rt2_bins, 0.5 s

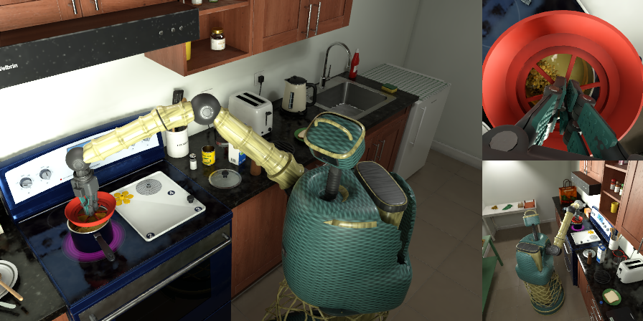R 910 -248 173, -1 0 -100, -89 46 1, 4. Base. Camera 581 1020 1224, -16 -81 -57, -98 18 2

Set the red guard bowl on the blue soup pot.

0 140 124 101 128 128 128 255 128 128 128
